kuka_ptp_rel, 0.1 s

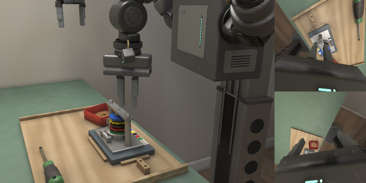R joints 144 19 -136 94 -64 48 -159, 530 -240 1169, 0 0 -100, -71 -70 0, 110. L joints 128 39 -124 127 -66 18 -122, 432 274 1006, 0 0 -100, 90 -44 0, 20. Torso joints 707. Camera 589 906 1239, -26 -92 -30, -96 27 0

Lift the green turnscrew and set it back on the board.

L: PTP_REL {A1 0.01, A2 0.01, A3 0.28, A4 -1.67, A5 -0.74, A6 0.83, A7 6.99}
